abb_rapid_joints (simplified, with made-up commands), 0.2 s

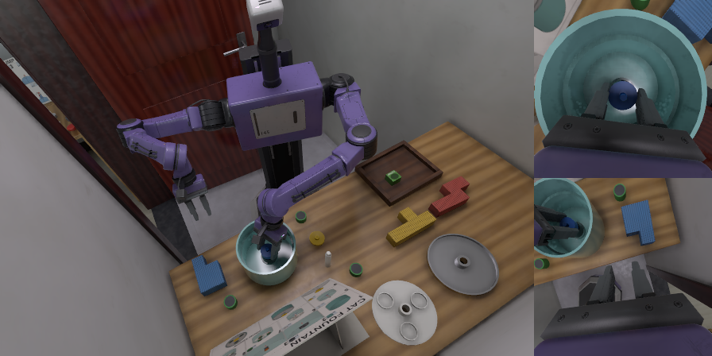R joints 137 85 64 128 63 101 -1, 447 -308 183, 39 9 -92, 23 -97 0, 32. L joints 94 2 85 71 64 80 1, 559 -126 64, 24 -25 -94, -73 -68 0, 47. Torso joints 660. Base. Camera 976 -56 983, -61 -3 -79, 14 98 -14
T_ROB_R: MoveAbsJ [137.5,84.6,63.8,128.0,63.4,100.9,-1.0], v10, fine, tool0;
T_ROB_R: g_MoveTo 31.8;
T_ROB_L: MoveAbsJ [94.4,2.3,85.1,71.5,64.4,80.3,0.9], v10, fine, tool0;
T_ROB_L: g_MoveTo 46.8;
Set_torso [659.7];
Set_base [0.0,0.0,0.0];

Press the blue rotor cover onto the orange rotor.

T_ROB_L: MoveAbsJ [93.8,2.3,84.8,71.5,64.0,79.7,1.3], v30, fine, tool0;
T_ROB_L: g_MoveTo 36.9;
